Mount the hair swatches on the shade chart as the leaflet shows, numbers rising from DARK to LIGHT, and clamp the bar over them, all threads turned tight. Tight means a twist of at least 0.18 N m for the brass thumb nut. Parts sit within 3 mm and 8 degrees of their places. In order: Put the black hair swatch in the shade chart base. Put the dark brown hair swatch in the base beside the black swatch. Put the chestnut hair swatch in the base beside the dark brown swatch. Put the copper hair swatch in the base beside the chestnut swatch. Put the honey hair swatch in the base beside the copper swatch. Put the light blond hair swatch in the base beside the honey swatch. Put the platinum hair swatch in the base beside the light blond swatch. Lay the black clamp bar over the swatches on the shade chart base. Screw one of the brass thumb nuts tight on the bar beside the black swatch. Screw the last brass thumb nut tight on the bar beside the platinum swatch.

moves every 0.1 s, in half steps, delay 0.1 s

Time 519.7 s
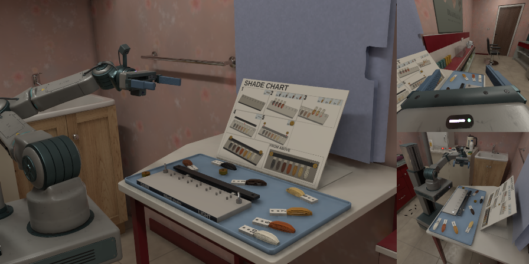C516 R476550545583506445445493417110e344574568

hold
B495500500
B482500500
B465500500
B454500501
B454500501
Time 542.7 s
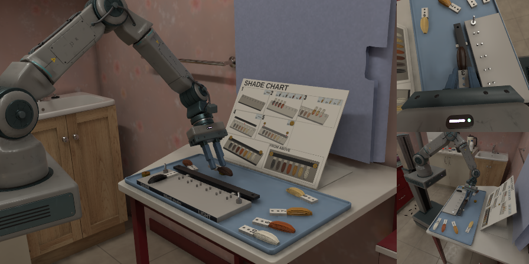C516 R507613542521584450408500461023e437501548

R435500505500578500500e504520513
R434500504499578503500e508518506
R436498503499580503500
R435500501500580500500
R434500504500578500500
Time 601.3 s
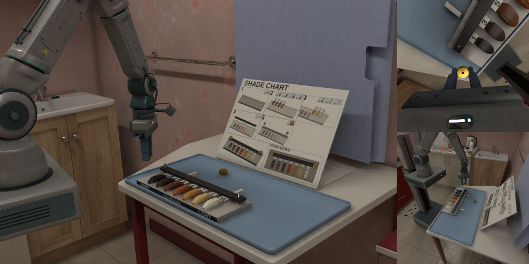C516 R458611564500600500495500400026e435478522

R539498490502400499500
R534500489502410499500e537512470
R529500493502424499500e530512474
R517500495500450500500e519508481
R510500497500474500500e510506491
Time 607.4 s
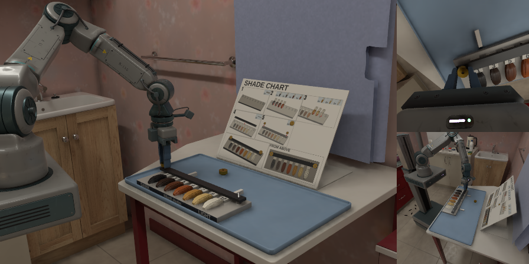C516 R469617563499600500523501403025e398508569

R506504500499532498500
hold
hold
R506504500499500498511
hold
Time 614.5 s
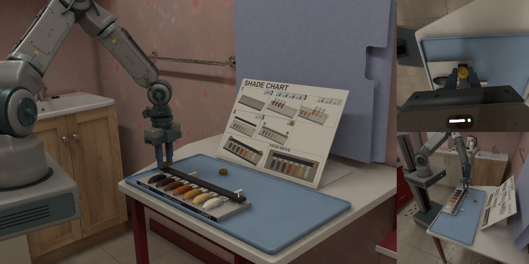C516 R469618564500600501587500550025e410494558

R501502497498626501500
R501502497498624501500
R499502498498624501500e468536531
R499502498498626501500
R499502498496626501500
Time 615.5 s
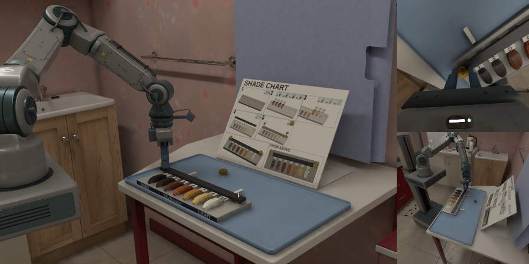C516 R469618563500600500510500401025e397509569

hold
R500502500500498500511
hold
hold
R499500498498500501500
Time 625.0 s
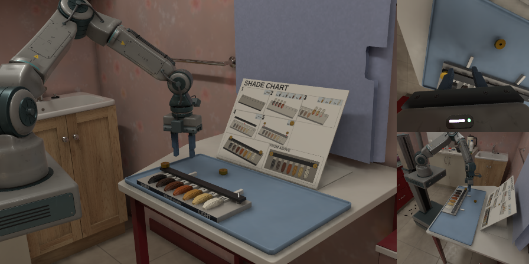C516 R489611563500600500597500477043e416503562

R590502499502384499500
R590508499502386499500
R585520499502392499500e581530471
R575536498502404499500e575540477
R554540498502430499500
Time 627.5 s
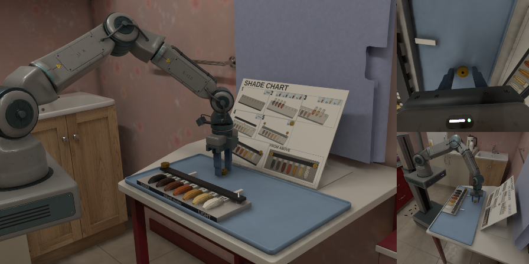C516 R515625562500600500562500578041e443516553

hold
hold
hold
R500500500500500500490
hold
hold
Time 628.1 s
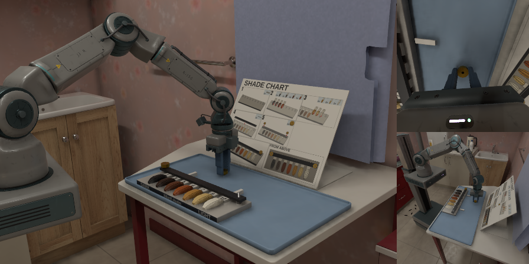C516 R515625562500600500562500578025e443516553

R500494500
R500484500500498500500
R501462496500490500500
R500446487500478500500
R503446470500450500500
R504458453500422500500
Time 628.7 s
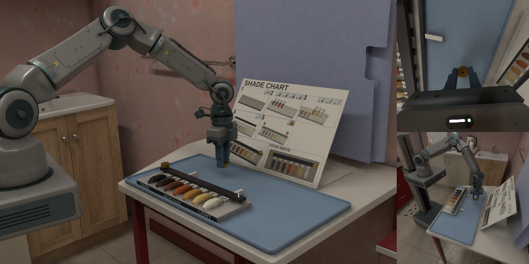C516 R515616560500600500548500588025e442508550

R505476440502402499500e518458450
R503488436503394501500
R503494436500390500500
R505494436500388500500
R505496434502388499500
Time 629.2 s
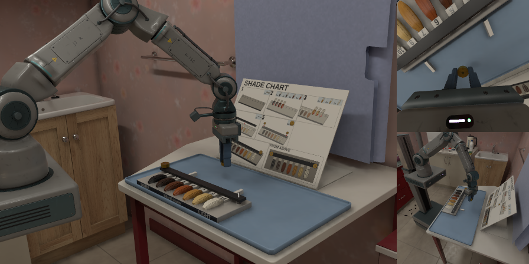C516 R516613544500600500459500591025e448499536

R505496434502388499500
R505496434502388499500
R505494436500388500500
R505496436500388500500e519482433
R505494436502388499500e517482432
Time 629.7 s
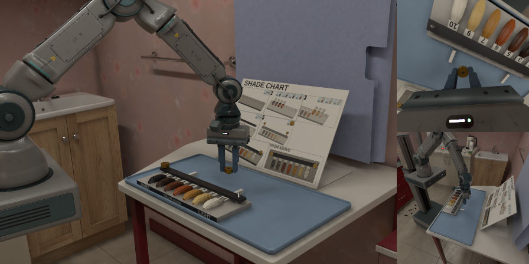C516 R518612527500600500401500516025e454492517

R503496434502388499500e516484428
R505494434502388499500e514488424
R505496436502388499500e512490425
R506496438502390499500
R504496444502400499500
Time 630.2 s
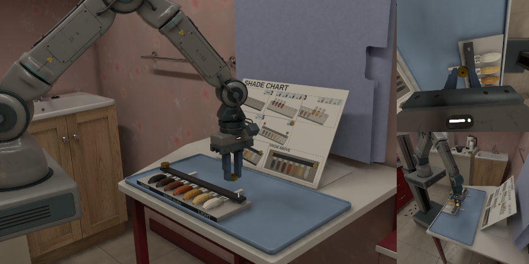C516 R519611510500600500432500427025e458489499

R502496453502416499500
R501496468500446500500
R502498485500474500500
R501500496500490500500
hold
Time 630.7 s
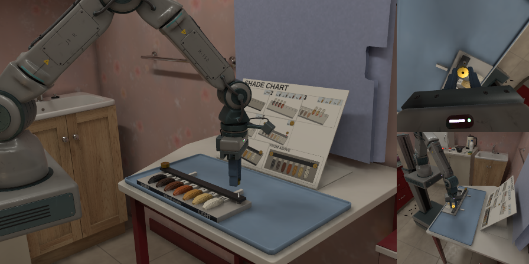C516 R519610503500600500468500405025e459489490

hold
hold
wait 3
R510510493
R519518486
R515520487
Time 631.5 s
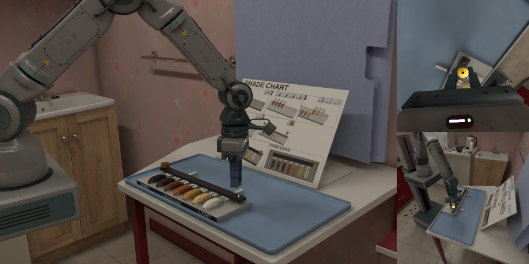C516 R521612501500600500469500405025e461491489

R503514495
R494510502
R494510502
R498510501
R500512500
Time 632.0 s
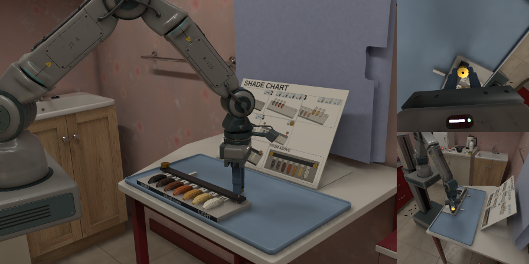C516 R521615501500600500469500405025e462493489

R500512500
R500510500
hold
R501502502
hold
hold
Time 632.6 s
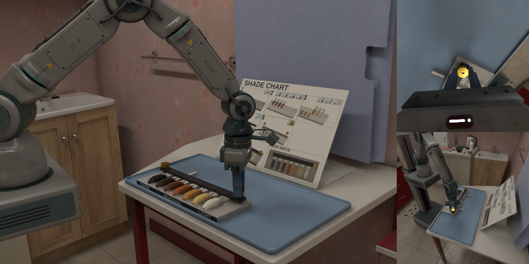C516 R521617501500600500469500405025e463494489

R500502500500546500500
R502502499498592501500
R502502499498618501500e495500552
R502504499498620501500
R502504499498622501500
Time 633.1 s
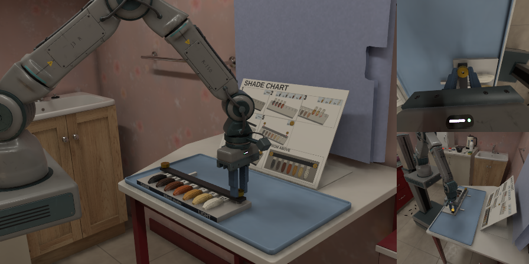C516 R521617501500600501414500449025e462493497

R502504499498622501500
R502504499498622501500
R502504499497620503500
R502504499499620503500
R501504497499622503500e495516552
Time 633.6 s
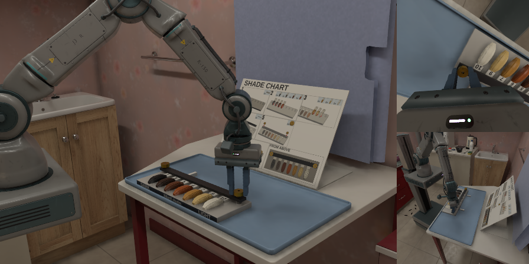C516 R521617501500600500412500548025e460495507

R503504497498622501500
R503504497498622501500
R503504497498620501500
R503504497498620501500
R503504497498622501500
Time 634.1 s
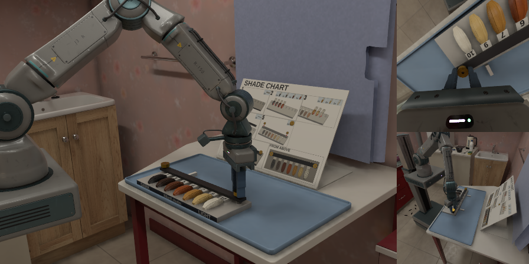C516 R521617501500600501498499600025e459498519

R503504497498622501500e494528550
R503504497498622501500
R503504497498622501500
R503504497498622501500
R503504497499620503500
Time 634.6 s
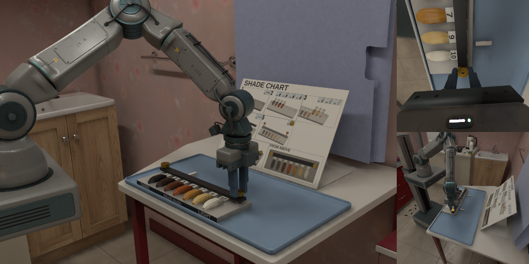C516 R521617501500600501586499551025e457504529

R503504497499620503500e497536543
R503504497498622501500
R503504497496622501500
R503504497498622501500
R505504496498620501500e497536530
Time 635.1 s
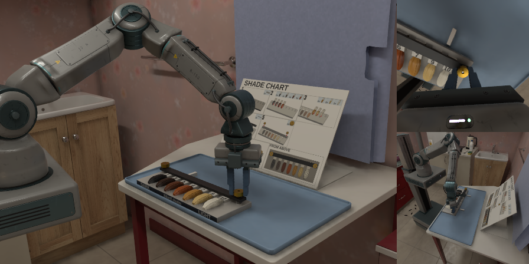C516 R521617501500600500587500451025e456512538

R505504496498620501500
R505504496498620501500
R505502496498622501500e497536524
R505502496498622501500
R505502496498614501500
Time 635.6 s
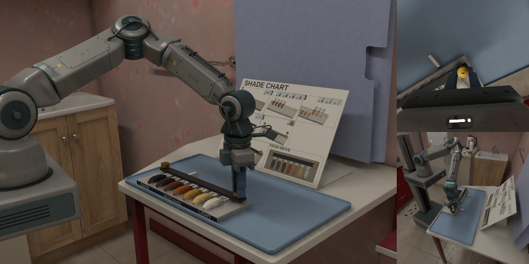C516 R520617501500600500501500400025e454519544

R505502496497574499500
R505502496497532499500
hold
hold
R505502496499500498511
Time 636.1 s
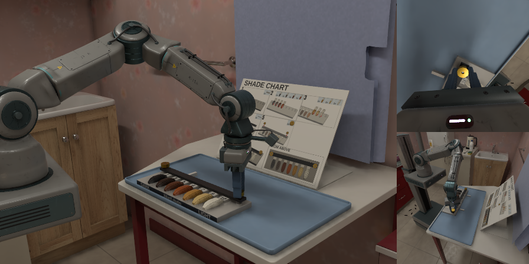C516 R520617501500600500469500405025e454521546

hold
hold
hold
R500500500500492500500
R500500500500454500500e501496497
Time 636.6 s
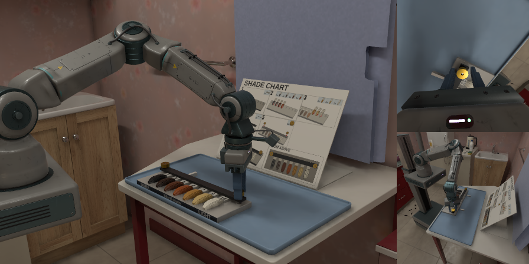C516 R521618501500600500470500404036e454521545

R500500500500410500500
R500500500500384500500
R500500500500378500500e502472480
R500500500500378500500
R498500501500378500500
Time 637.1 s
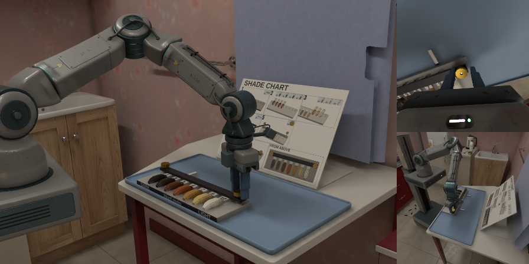C516 R521618501500600500559500419036e455516541

R500500500502378499500e504470474
R497500499502378499500
R498500501502378499500
R500498500502378499500
R500500500502378499500e505474469
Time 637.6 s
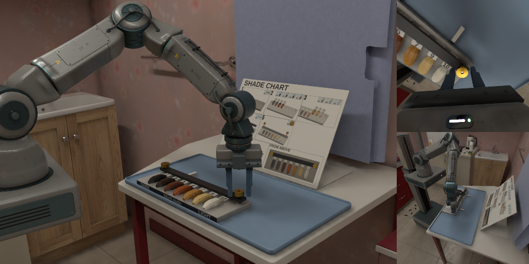C516 R521618501500600500599500513036e457508533

R500500500499378498500
R498500501499378498500
R498498501502378499500
R500500500502378499500
R500500500500378500500
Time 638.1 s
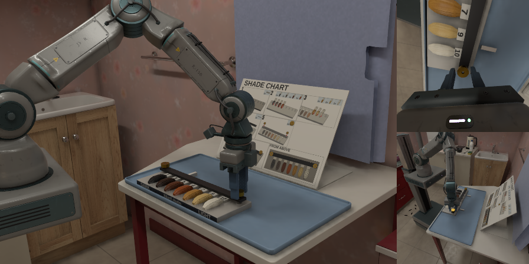C516 R521618501500600500536500593036e458501523

R498500501500378500500e505484463
R498500501500378500500
R500500500502378499500
R500498500502378499500
R500498500502378499500
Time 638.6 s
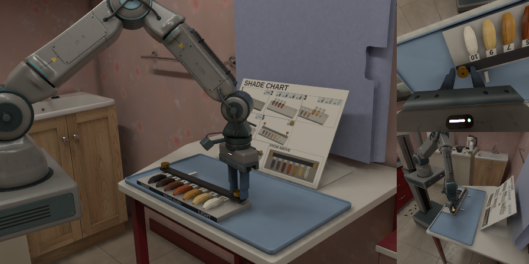C516 R521618501500600500435500576036e460496512

R498500501500386500500
R500500500500426500500e502494480
R500500500500470500482
hold
hold
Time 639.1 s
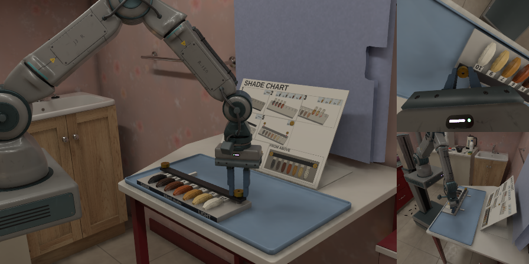C516 R521618501500600500405500531025e461495507

hold
R500500500500510500500
R500500500500548500490
R500502500500592500500
R500502500500616500500
R500502500498622501500
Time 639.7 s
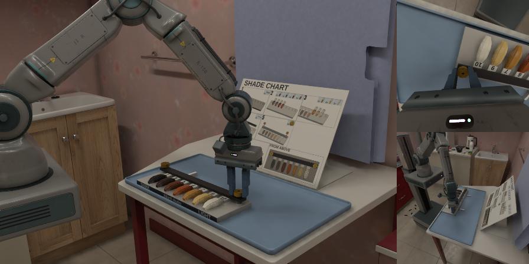C516 R521618501500600500426500567025e460496512

R500502500498622501500e493520552
R500502500498622501500
R500502500498622501500
R500502500499622503500
R502502499499622503500
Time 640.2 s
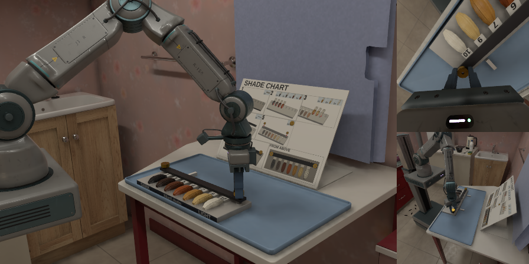C516 R521618501501600500523500597025e458501523

R502502499499622503500e494530548
R501502497498622501500
R501502497498622501500
R499502498498622501500
R499502498499622503500e493534540
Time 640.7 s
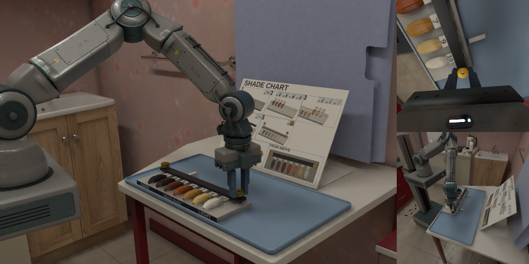C516 R521618501501600501596499526025e456507533

R499502498499622503500
R499502498499622503500
R499502498499622503500
R499502498499622503500e495536531
R499502498499622503500
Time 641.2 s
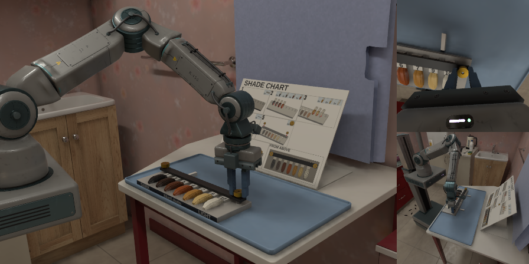C516 R521618501501600500569500428025e455515541

R499502498499622503500
R499502498499624503500e496534522
R499500498501616502500
R500500500501574502500
R500500500501530502500
